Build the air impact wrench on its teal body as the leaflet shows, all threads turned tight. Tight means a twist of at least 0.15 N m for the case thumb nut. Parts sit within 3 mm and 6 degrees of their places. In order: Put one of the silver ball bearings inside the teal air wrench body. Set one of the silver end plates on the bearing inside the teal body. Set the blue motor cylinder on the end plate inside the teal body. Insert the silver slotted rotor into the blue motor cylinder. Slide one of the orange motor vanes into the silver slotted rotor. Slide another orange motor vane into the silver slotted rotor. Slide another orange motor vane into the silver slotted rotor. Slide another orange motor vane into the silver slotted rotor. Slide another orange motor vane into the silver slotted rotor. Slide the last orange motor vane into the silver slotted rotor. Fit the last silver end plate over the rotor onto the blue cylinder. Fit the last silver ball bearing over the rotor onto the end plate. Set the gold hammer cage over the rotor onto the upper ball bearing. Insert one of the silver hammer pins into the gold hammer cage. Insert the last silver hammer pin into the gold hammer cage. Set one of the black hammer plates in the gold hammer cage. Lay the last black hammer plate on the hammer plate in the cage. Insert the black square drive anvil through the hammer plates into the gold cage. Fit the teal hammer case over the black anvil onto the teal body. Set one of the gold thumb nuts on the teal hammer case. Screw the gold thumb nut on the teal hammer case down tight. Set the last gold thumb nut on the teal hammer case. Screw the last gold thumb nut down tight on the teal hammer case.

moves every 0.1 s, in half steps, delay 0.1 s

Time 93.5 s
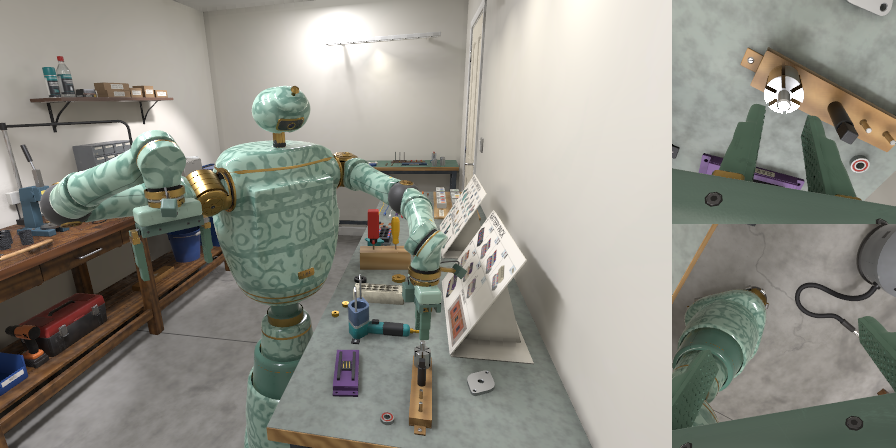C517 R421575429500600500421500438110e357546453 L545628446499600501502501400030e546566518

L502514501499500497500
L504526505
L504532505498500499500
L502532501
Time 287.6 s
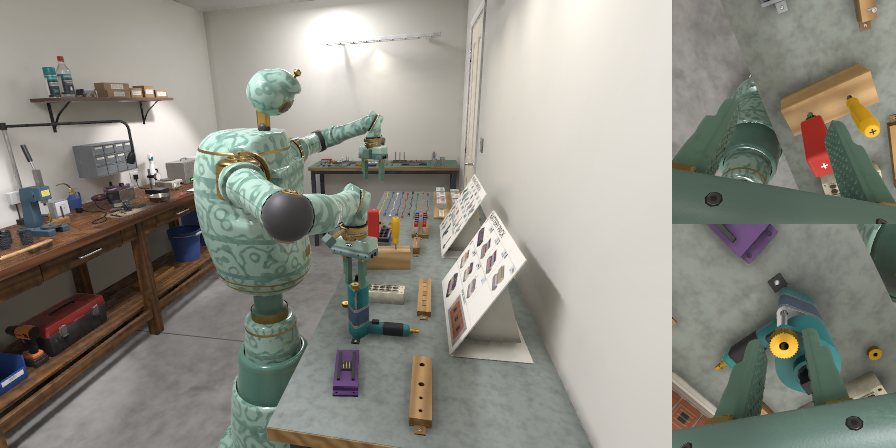C517 R509614484500600500413500549029e476548419 L536576638500600500570500429068e482540682

R498502499502436501500
R498502499502464501500
R500502500500486500500
hold
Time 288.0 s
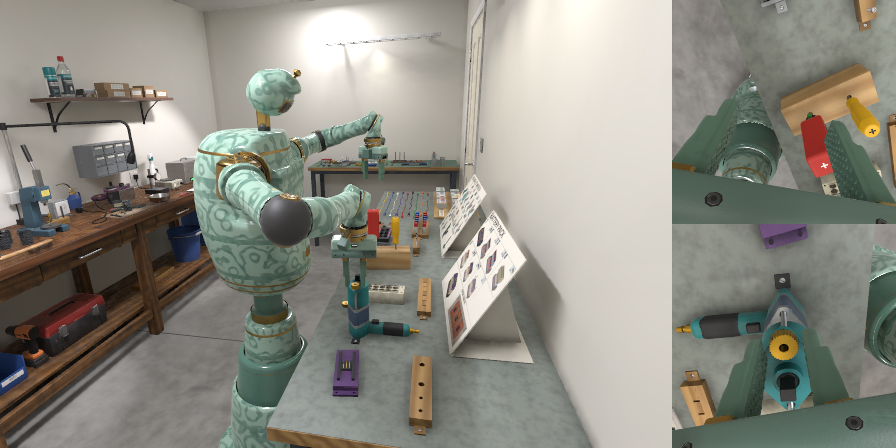C517 R508614484500600501400500509029e475550419 L536576638500600500570500429068e482540682

hold
hold
R498498499500500500471
hold
hold
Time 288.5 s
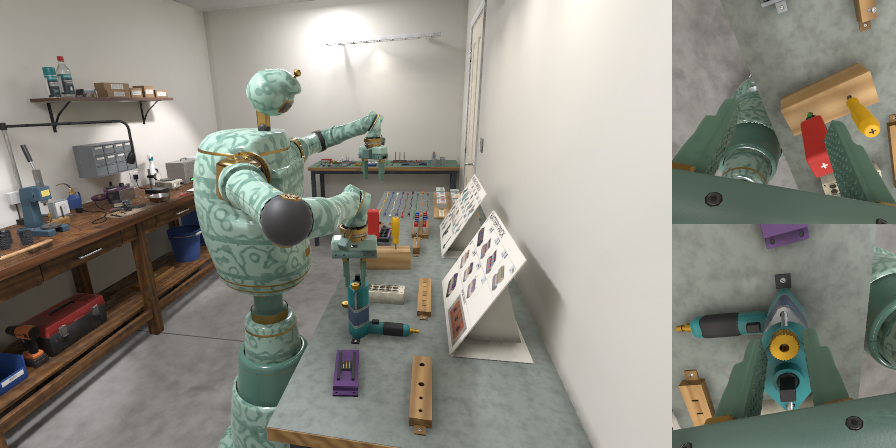C517 R508615484500600501400500509023e476550419 L536576638500600500570500429068e482540682

hold
R500500500500526500500
R500500500500570500500
R500500500500600500500
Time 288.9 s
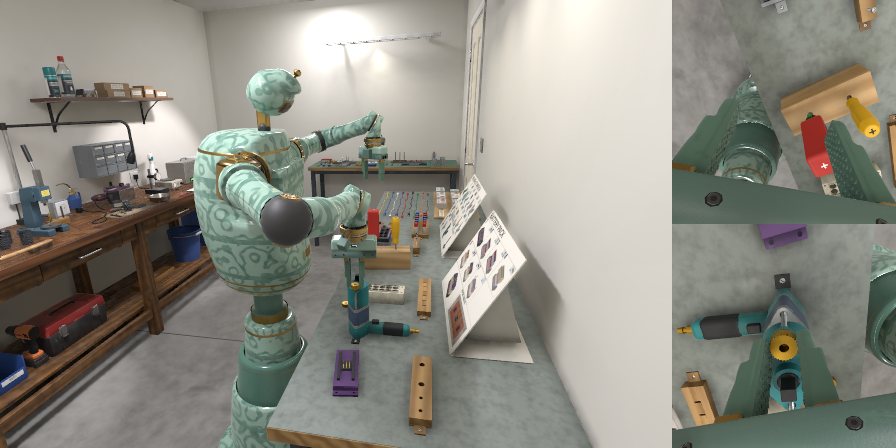C517 R508615484500600501401500516021e476550419 L536576638500600500570500429068e482540682

R500500500500612500500e505482503
R500500500500612500500
R500500500500612500500
R500500500500612500500
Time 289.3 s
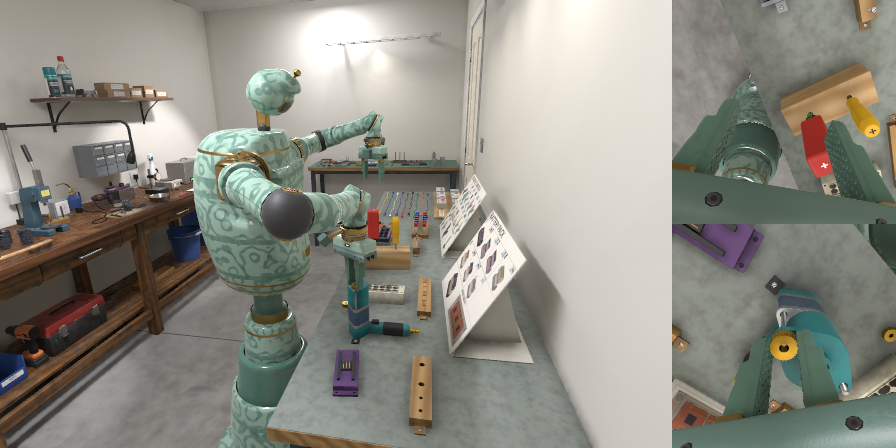C517 R508615484500600501441499581021e476547419 L536576638500600500570500429068e482540682

R500498500500612500500
R500498500500612500500
R500498500500614500500
R500498500500614500500
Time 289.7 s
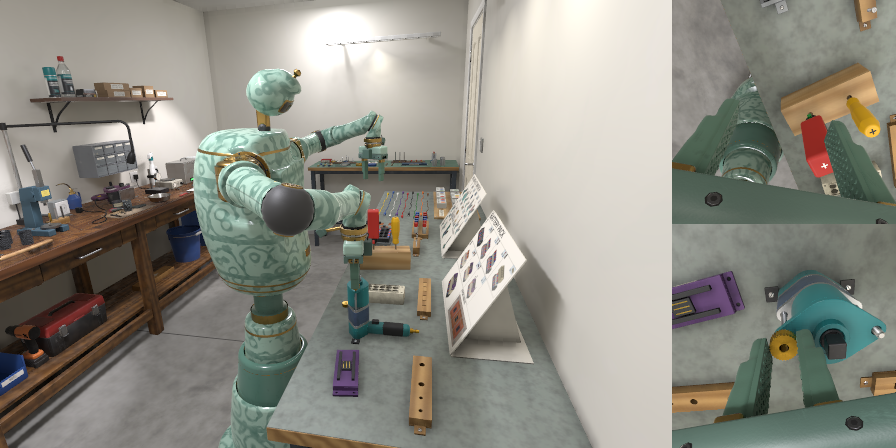C517 R508615484500600501520499598021e477545420 L536576638500600500570500429068e482540682

R499498502500614500500
R499498502500614500500e505482503
R499498502500614500500
R499498502500614500500
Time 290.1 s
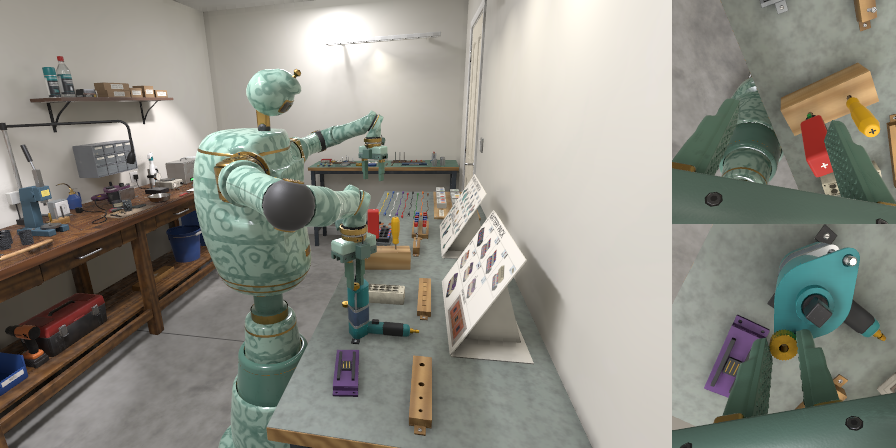C517 R508615484500600501586500550021e477542420 L536576638500600500570500429068e482540682

R499498502500614500500
R499498502500614500500
R499498502500612500500
R499498502502614501500
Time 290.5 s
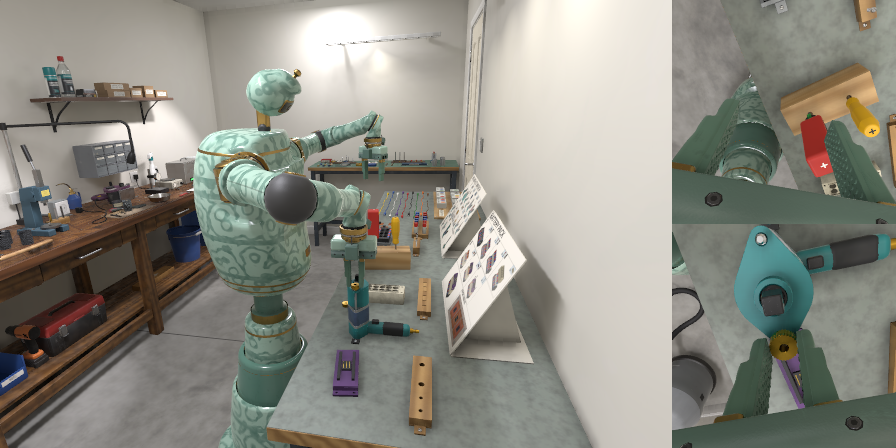C517 R508615484500600500595500470021e478540420 L536576638500600500570500429068e482540682

R499498502502614501500
R499498502500614500500
R499498502500614500500
R499498502500614500500e506478505
